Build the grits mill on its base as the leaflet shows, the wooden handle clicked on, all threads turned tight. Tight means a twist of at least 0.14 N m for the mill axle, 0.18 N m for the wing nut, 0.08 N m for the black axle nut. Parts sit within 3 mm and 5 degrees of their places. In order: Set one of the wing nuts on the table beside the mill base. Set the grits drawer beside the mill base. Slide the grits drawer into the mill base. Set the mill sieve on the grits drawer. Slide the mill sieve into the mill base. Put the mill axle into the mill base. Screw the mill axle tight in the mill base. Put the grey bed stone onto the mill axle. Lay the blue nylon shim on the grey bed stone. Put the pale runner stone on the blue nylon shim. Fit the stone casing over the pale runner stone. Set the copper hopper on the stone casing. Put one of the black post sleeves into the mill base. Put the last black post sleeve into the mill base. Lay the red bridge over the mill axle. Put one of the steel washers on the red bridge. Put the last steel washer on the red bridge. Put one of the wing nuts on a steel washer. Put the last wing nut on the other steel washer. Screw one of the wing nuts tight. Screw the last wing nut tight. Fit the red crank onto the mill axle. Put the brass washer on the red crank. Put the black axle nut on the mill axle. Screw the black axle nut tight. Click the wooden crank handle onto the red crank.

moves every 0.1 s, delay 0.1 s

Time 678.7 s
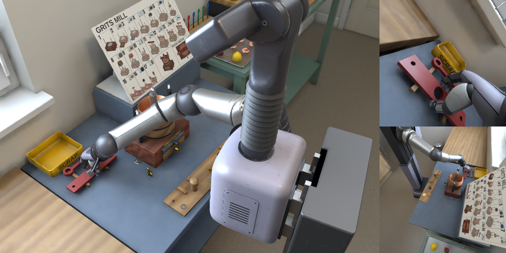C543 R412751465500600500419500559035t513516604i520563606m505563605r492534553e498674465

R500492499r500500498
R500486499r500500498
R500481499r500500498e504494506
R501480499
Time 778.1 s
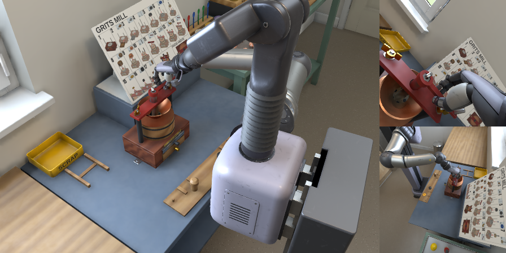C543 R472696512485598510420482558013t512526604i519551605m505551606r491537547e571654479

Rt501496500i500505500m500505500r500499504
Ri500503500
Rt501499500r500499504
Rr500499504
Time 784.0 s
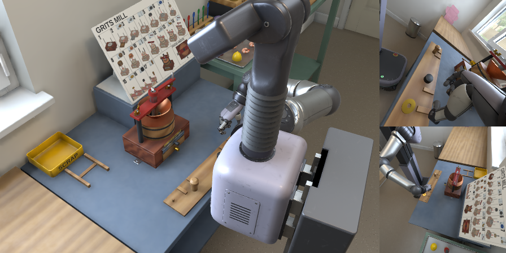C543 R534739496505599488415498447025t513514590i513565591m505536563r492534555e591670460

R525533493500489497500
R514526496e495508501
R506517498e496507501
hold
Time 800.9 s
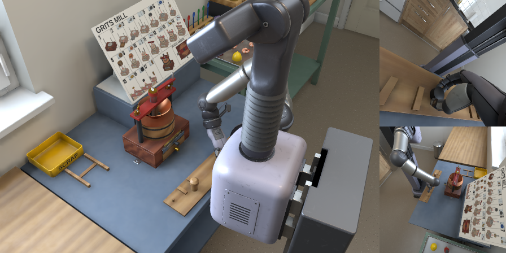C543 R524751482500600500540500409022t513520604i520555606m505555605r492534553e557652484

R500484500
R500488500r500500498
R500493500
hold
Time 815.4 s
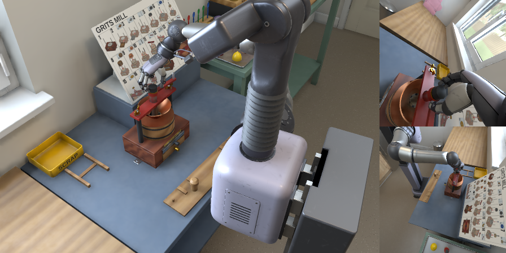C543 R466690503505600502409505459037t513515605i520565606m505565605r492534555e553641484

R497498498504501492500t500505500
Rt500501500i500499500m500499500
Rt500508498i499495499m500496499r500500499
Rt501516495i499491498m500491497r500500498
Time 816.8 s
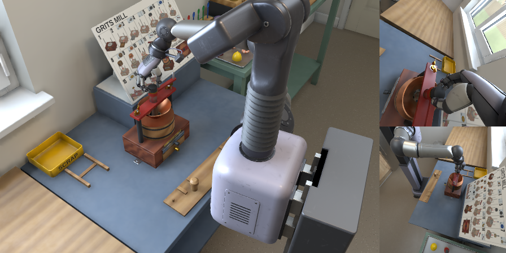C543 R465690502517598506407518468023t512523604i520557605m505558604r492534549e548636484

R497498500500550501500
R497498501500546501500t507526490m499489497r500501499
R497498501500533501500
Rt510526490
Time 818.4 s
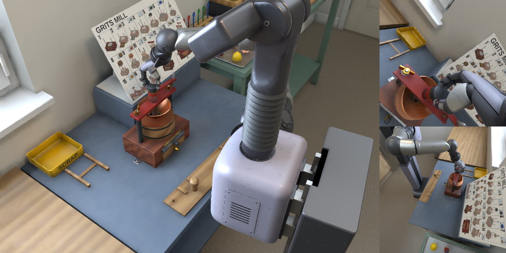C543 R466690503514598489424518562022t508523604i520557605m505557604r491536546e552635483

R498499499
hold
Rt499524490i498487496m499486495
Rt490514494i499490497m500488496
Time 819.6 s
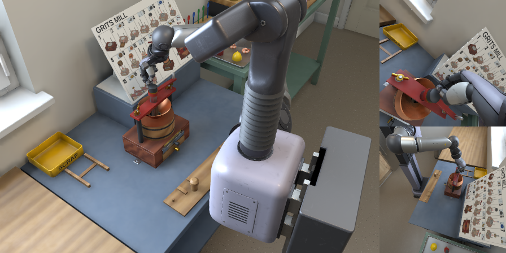C543 R465687503513598487432519571000t520547597i519551605m505554607r491536546e551632483

Rt494495503i499493498m500491496r500499502
Rt494494503m500496498r501499503
Rt495496502
Rt495492505i501497501m500500503r500498507
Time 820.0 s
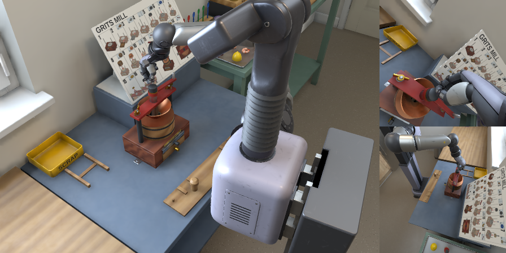C543 R465684502512598487432518571000t517542600i519550605m505546603r491535549e551632483

hold
Rt498496503i501496500m500498501r500499505
Rt499500501i500494500m500497500
R499499499t501511495i499493497m500494497r500500499
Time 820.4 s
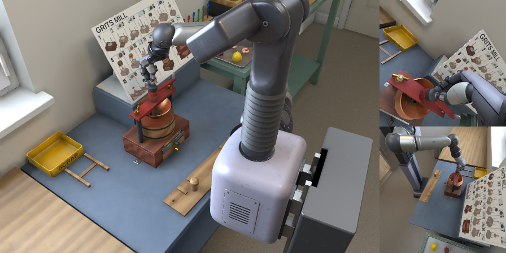C543 R465685503513598487432518571000t513536604i520546606m505545605r491534555e551632483

R499500500t502522490i497489495m499489495r500500497
Rt503527486i496487493m499487493
Rt502517493i498491497m500492496r500500498
Rt501505498i499496498m502498499r500500498
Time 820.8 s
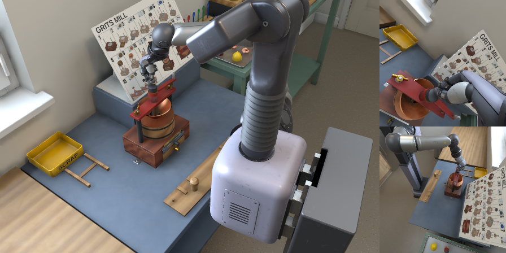C543 R465685503513598487432518571000t513543602i520543605m504540603r492534553e550632483

Rt499497501i499499500m501502501r500500498
Rt499498500i499499500r500500498
Rr500501498
Rr500501499
Rm499501501r500501500
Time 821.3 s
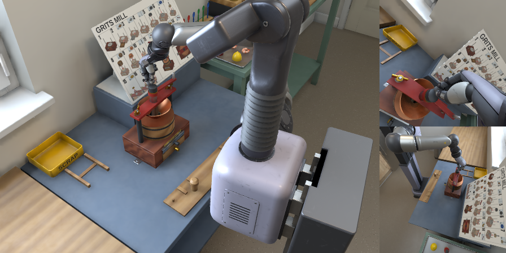C543 R465685503513598487432518571000t514541603i521545606m505541604r492534550e550632483

Rt499499499
R501499499r500500501
hold
hold
hold
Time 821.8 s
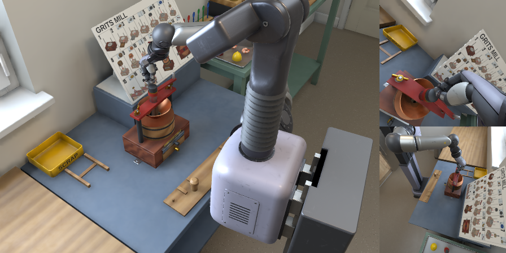C543 R465685503513598487432518571000t513540602i521544606m504540604r492535550e551632483

R500498498500497500500
R499496498500493500500t499496501i500502500m500505501r500500501
R499496498500484500500t499485502i501511501m500515502r500500503
R499497498500475500500t499475502i501520501m499520502r500499504
R500498498500466500500t500476501i501519500m500522501r500499504
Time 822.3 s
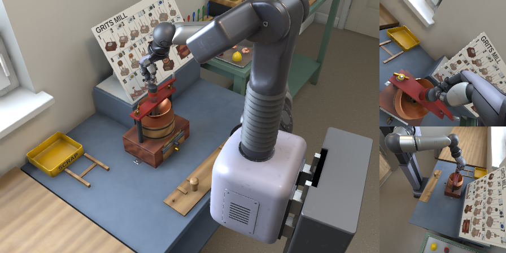C543 R465684503513598488427518566000t513536603i521546606m504545605r492535552e551632483

R500499498500460500500t500484500i499513499m501514500
R499499498500459500500t500493500
R499499498500461500500
R499499498500467501500
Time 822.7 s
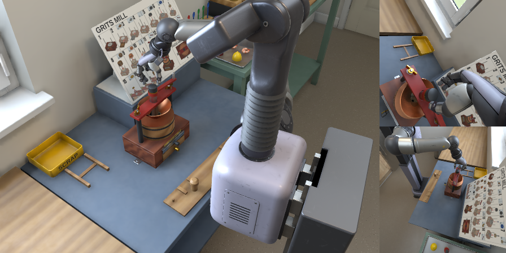C543 R465684503517598494408518534040t512513604i521565606m504566606r492534555e552634483

R500499498501475501500t500501500m501500499
R500499498501485500500
R500499499501492500500i499500500
R500499498500497500500
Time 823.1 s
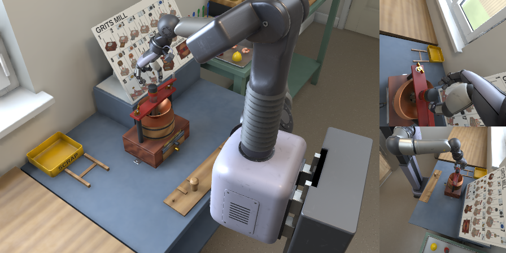C543 R465684503517599499402517504041t512513604i521566606m505566605r492534555e551635483

hold
hold
R500506499
R500513499
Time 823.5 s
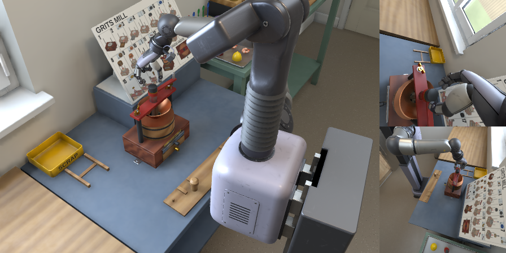C543 R465684502517599500401517502040t513513604i520566606m506566605r492534555e551635483

R500519499
R500519498t500504500i500495499m500496500
R500513498t500505500i500494499m500495500
hold
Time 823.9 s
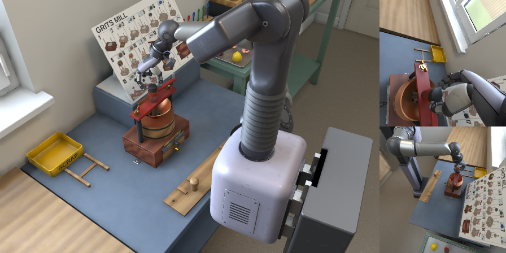C543 R465689502517599500401517502037t513515604i520564605m506564605r492534555e551636483

Rt500504500i500496500m500495500
Ri500496500m500496500
R500500499t500498500m500496500
Ri500496500m500496500
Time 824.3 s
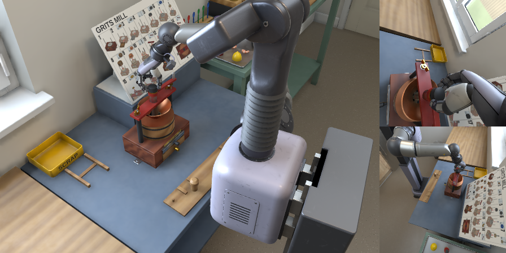C543 R465690502517599500401517502028t513518604i520558605m506559605r492534555e551636483

Rm500495500
R500499499500500499500i500496500m499500500
Rt501506499i500499499m500498499
Rt501515497i499495498m499494497r500500498
Rt501514498i499496499m500494498
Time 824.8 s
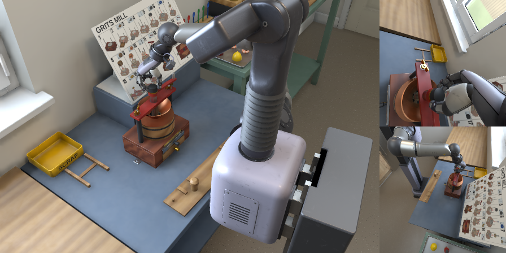C543 R465690502518598499402518502027t512516604i520555605m505557605r492534555e551636483

Rt501514498i499494499m500493498r500500497
Rt501516496i499492498m500492497
R500499499500501500500t501517496m499491497r500500498
R500499500500506500500t502519495i499490497m499489496r500500498
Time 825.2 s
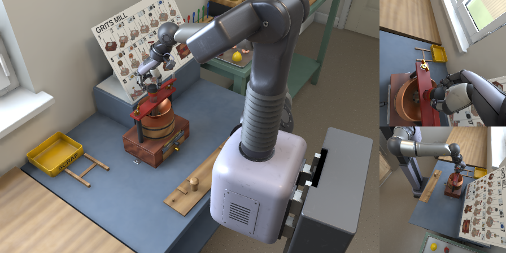C543 R465690502518598499402518502024t513519604i520555605m506556605r492534553e551636483

R500499500500513500500r500500498
R500499500500522500500t502522494i498489497m500487496r500500498
R500499500500528501500t503524492i498488496m500486495r500500498e504502500
R500499501501530501500t504527491i498487496m500485494r500501498
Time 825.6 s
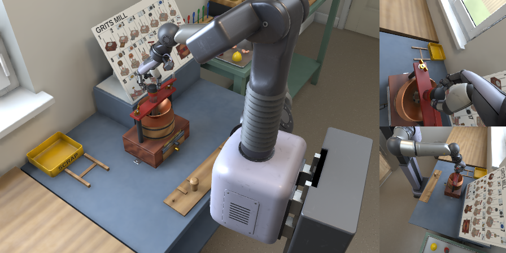C543 R465690502518598497402518512023t511519604i520554605m505556605r492534550e551636483

R500499501501527501500t506527490i498488496m499484493r500501498
R500499501500520500500
Rt509527490r500501499
R500499500
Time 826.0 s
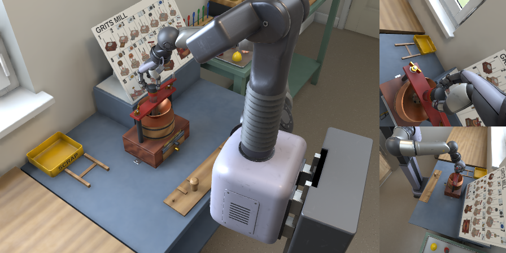C543 R465690502516599493410517539022t508520604i521553605m506556605r492535548e553636483

hold
Rt511527491r500501499
hold
R500499500501503500500
R500499500501509500500
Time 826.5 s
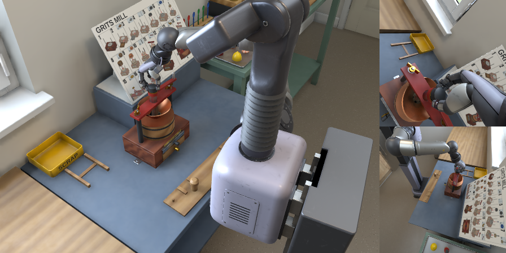C543 R465690502515598492411517543022t509520604i521553605m505555605r492536547e552636483

R500499500500514500500t511527490i497488496
R500498500500518499500
R500498499500516499500
R500498499500512499500t513527490m499486494
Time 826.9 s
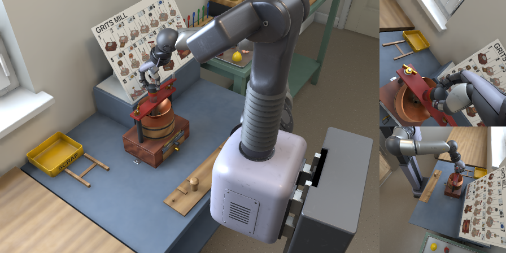C543 R465691503514598490418517554021t508520604i520553605m506555605r492536547e552635483

hold
Rt515528490
hold
Rt516528489i497487495
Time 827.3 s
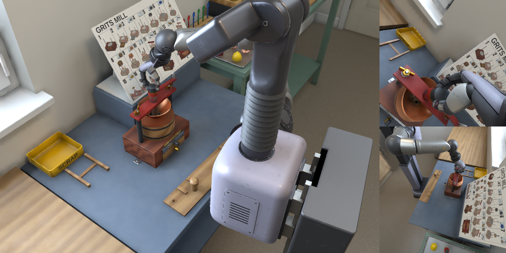C543 R465690503514598489422518560021t507520604i520553605m505555605r492536547e552634483

hold
hold
Rt508527490i498488496
Rt497519493m500485493
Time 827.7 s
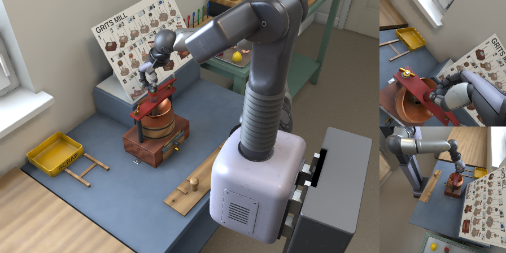C543 R464691502514598489422518560010t526530601i519551604m505554605r492536547e551634483

Rt490514495i499489496m500485494
Rt490505499i499490497
Rm499487495
Rt491504499i499489496m499486494
Ri499488496m499485494
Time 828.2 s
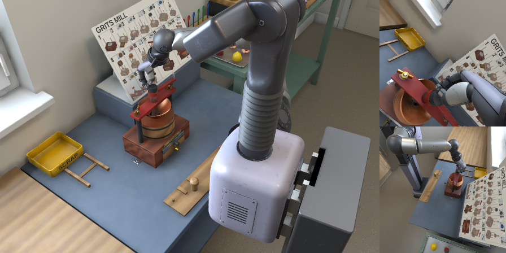C543 R463690503513598489422517561000t525545596i518547604m505550605r492536547e551634483

R506498497t492505499
R506493497t492506498i499487495m499485493
R506488497m499484493
R506482497t491507497i498486494m498483492
R506479496t491506497
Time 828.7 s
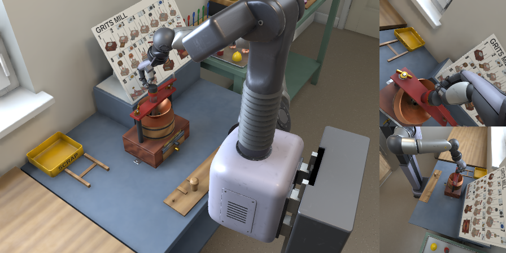C543 R463689503514598489423518561000t525546597i519548605m508550606r492536547e551633483

R505481495
Rt493507497i500485495
Rt493504499i500485495m496482491r500500501
R503490495t493506497i499485494m496481490
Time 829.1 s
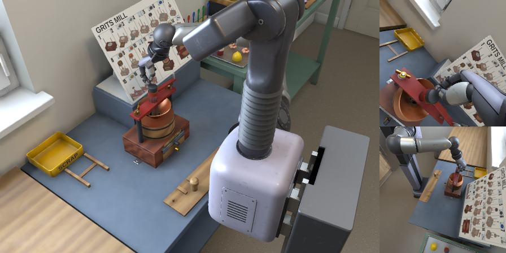C543 R464686504515598489423519561000t522544599i520548606m509552609r492536547e552633483

Rt494508496
R503494495t495511494i496484493m497481489
Rt496511495i496484494m501496499r500500499
Rt492488505i499497500m501510507r500499502
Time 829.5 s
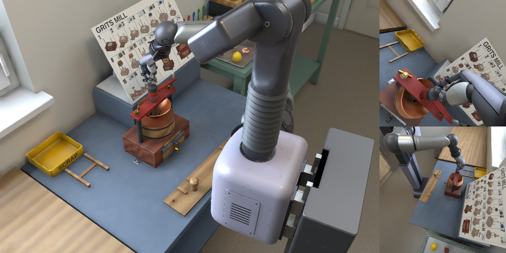C543 R465684502514598489423518561000t520543599i522547606m504532598r492536548e552632483

Rt493491504i498496500m501510507r500498508
Rt494493503r500498508
hold
hold
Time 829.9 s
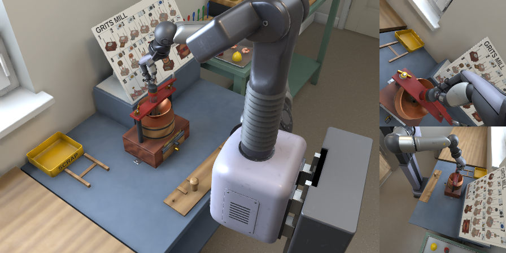C543 R465684503514598489423518561000t514535603i521544606m505541605r492534554e552632483

hold
R500499498t498500500
Ri499499499
Rt499498500i499497499m500499500
R500499499t499500499i499496499m500498499r500500498
hold
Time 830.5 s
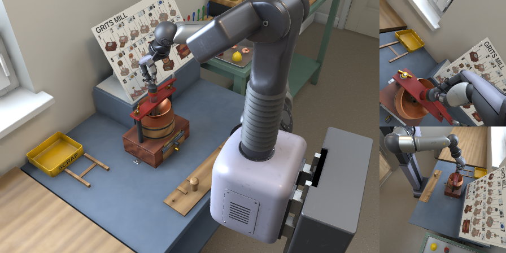C543 R465684502514598489423518561000t513534603i520543606m505541605r492534555e552632483

Ri499497499r500500497
hold
Rt499502500r500501498
hold
R500500499
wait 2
R500493497501499500500t499501499i499500500m500501500
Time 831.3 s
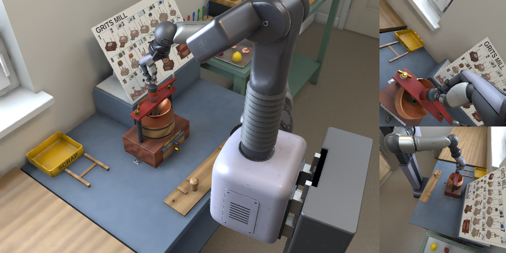C543 R465684502514598489423518561000t513534604i520540605m505540604r492535551e552632483

R502487495501497500500t499500500i500502501m500503501r500499501
R505483489501492501500t499491501i502512501m501513501r500499503
R509485483501487501500t499480501i502523501m501520501r500499504
R514491475501480502500t500479501i501524500m500523500
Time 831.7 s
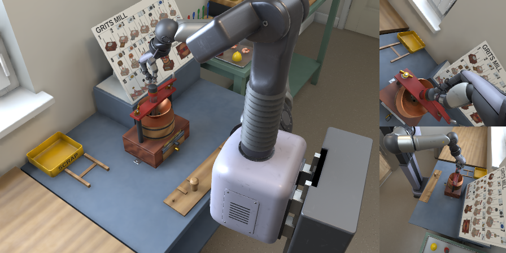C543 R466681501514599490420517557004t512530604i520546606m506547605r492534553e553632482

R518500469501475502500i499517499m499517500
R521517465501469502500
R522533462501465503500
R524549459501460503500m500501500
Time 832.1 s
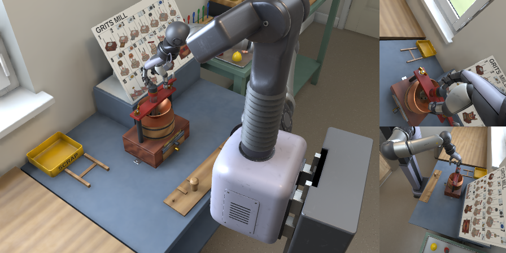C543 R471682492514599495407514534043t512512605i520567605m505567605r492534555e560640482

R526557455500456504500
R529561451500452504500
R531560448499450504500
R532559447499449504500
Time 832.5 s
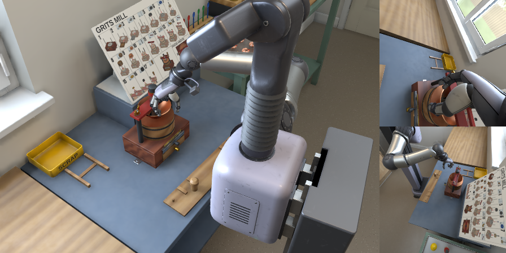C543 R480700479510599501401510487044t512511605i520567605m505568605r492534555e570659479

R532557447498449504500
R532555448498450504500
R531552450497452503500e509512490
R528548455497457502500e502506496
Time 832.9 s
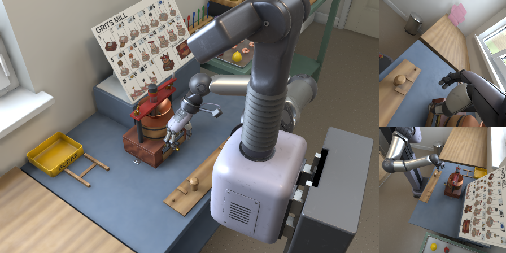C543 R490718462504600503422505437044t512511605i520567605m505568605r492534555e577670472

R524542460497462502500
R520536468498469501500
R516530475498475501500
R510526483499483500500
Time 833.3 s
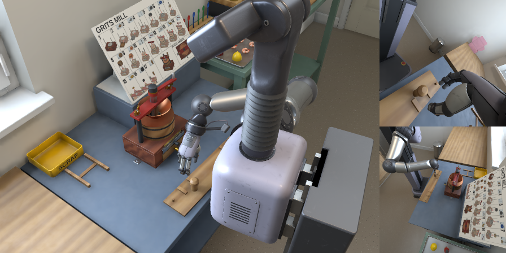C543 R497731450501600501453501412044t512511605i520567605m505568605r492534555e577671471

R505523490499490500500e493505503
R502516495
hold
hold
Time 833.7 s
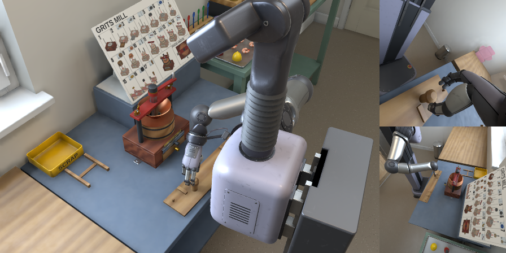C543 R499738447500600500464500407044t512511605i520567605m505568605r492534555e575671473

hold
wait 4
R498500500
hold
hold
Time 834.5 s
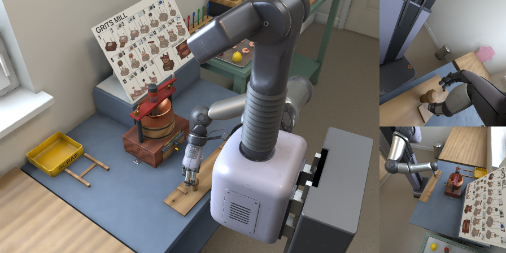C543 R499738447500600500464500407044t512511605i520567605m505568605r492534555e575672473

hold
R500499499
hold
R500502499
R499508499
R499513499
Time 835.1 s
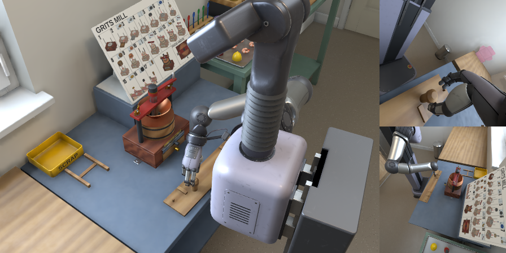C543 R499738447500600500464500407044t512511605i520567605m505568605r492534555e574672473

R499516499
R499514499
R500509499
hold
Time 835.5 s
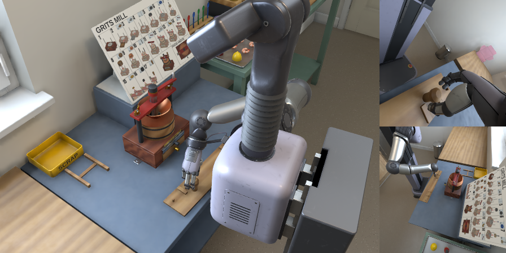C543 R499743447500600500464500407044t512511605i520567605m505568605r492534555e574674472

hold
Rt500505500i500495500m500495500
hold
Rt500505500i500495500m500495500
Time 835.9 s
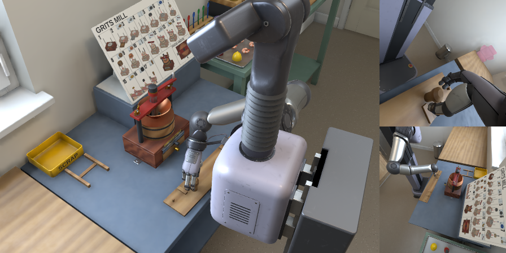C543 R499744447500600500464500407042t512512605i520566605m505567605r492534555e574675472

Rt500505500i500495500m500495500
Rt500504500i500495500m500495500
Rt500504500i500495500m500495500
Rt500505500i500495500m500495500
